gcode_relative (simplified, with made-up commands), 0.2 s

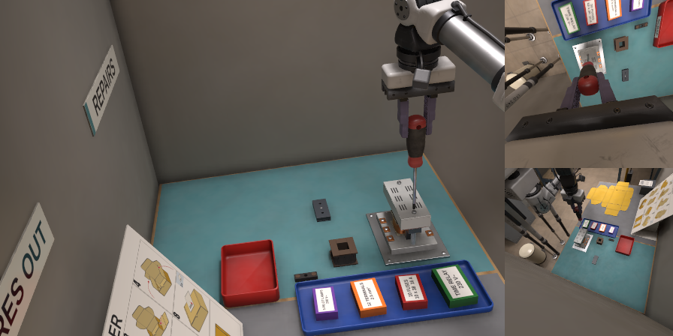R 568 -29 288, 0 0 -100, 100 -2 0, 31. Base. Camera 846 821 785, 2 -85 -53, -99 6 -13

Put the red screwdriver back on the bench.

G91 G1 X3.7 Y-32.4 Z1.2 A0.7 B-0.1 C9.4 S21.8
